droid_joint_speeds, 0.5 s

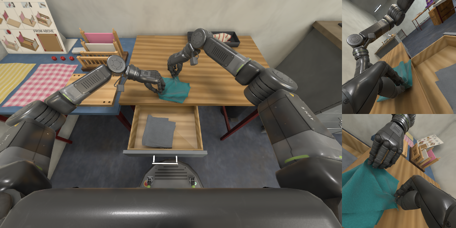R joints 82 16 -73 56 97 -64 -48, 622 -19 836, 5 1 -100, 19 98 2, 0, tips 13 41 124, 21 53 126, 4 47 124, -13 47 121, -28 49 109. L joints 66 39 -64 88 112 -56 -58, 506 55 833, 2 -35 -94, -3 94 -35, 0, tips 14 -34 125, 22 -48 125, 4 -50 126, -13 -47 121, -28 -48 109. Torso joints 220. Base. Head 0 54. Camera 121 1 1288, 49 0 -87, 0 -100 0

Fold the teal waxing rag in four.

[0.09, 0.13, -0.08, 0.24, -0.02, 0.05, 0.29, 1.00, 0.000, 0.000, 0.000, 0.000, 0.000, 0.000, 0.000, 0.000, 0.000, 0.000, 0.000, 0.000, 0.000, 0.000, 0.000, 0.00, 0.00, 0.00, 0.00, 0.00, 0.00, 0.00, 1.00, 0.000, 0.000, 0.000, 0.000, 0.000, 0.000, 0.000, 0.000, 0.000, 0.000, 0.000, 0.000, 0.000, 0.000, 0.000, -0.001, 0.000, 0.000, 0.000, 0.00, 0.00]
